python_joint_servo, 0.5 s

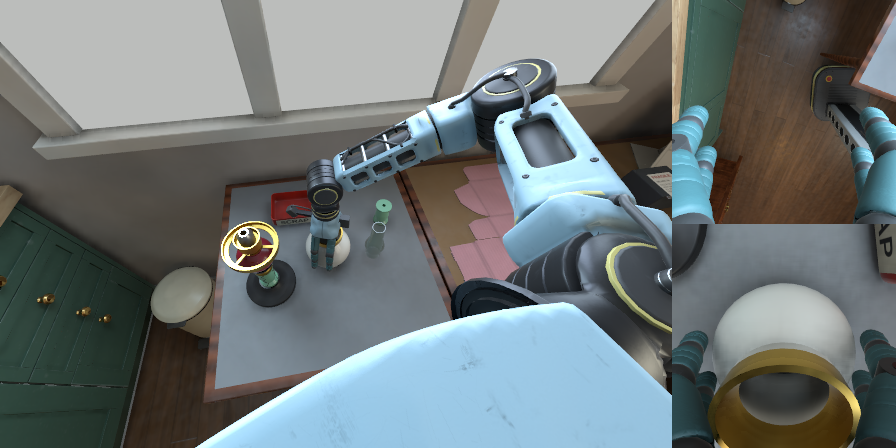R joints 93 43 -122 109 82 -61 107, 416 -171 51, 0 0 -100, 77 -64 0, 112, tips 19 -66 131, 19 66 131, -19 66 131, -19 -66 131. L joints 29 134 -13 102 -47 102 -90, 299 457 461, 0 0 -100, 0 -100 0, 112, tips 19 66 131, 19 -66 131, -19 -66 131, -19 66 131. Torso joints 758. Base. Head -28 56. Camera 115 -33 626, 49 -27 -83, -47 -88 0
right.servo_j([1.626, 0.744, -2.132, 1.898, 1.429, -1.066, 1.875])
right.gripper.move(0.112)
right.move_thumb(0.019, -0.066, 0.131)
right.move_index(0.019, 0.066, 0.131)
right.move_middle(-0.019, 0.066, 0.131)
right.move_ring(-0.019, -0.066, 0.131)
left.servo_j([0.512, 2.344, -0.224, 1.787, -0.821, 1.773, -1.568])
left.gripper.move(0.112)
left.move_thumb(0.019, 0.066, 0.131)
left.move_index(0.019, -0.066, 0.131)
left.move_middle(-0.019, -0.066, 0.131)
left.move_ring(-0.019, 0.066, 0.131)
torso.move(0.758)
base.move(0.000, 0.000, 0.000)
head.move(-0.494, 0.977)

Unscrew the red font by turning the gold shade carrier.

right.servo_j([1.823, 0.824, -2.048, 2.021, 1.601, -1.240, 1.847])
right.move_thumb(0.018, -0.066, 0.131)
right.move_index(0.019, 0.067, 0.131)
right.move_middle(-0.019, 0.067, 0.131)
head.move(-0.491, 0.977)
